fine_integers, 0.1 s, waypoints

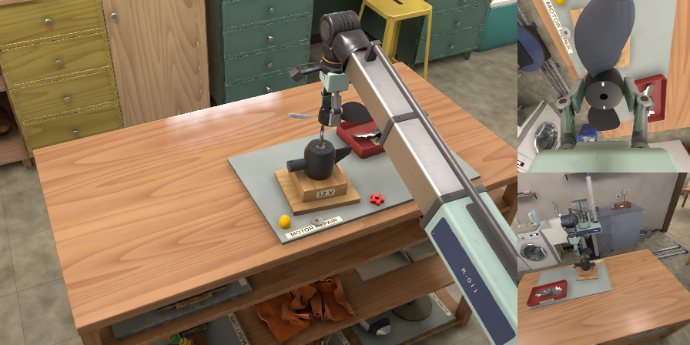R 808 -46 261, 0 0 -100, 97 -23 0, 57. Base. Camera -148 598 1044, 69 -32 -65, -42 -91 1
80831,-4567,26058,24592,19534,-56,5714,0,0,0

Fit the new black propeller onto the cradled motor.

81298,-3135,24891,23721,20579,-42,4734,4,-43,1
